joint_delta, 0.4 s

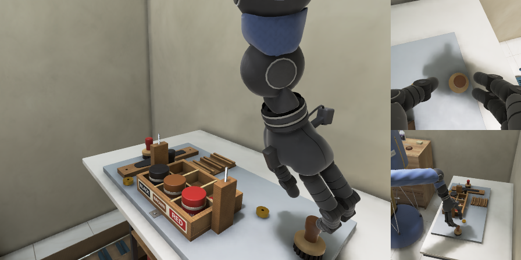R joints 116 56 -124 112 -64 -17 -112, 818 -424 134, 45 -13 -88, -28 -96 0, 58, tips 0 -41 177, 15 39 178, -15 40 178. Torso joints 535. Base. Camera 445 -565 376, 58 75 -31, 80 -60 3

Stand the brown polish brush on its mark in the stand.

R496511499496517487473501t500500500i500500500m500500500 B500500500
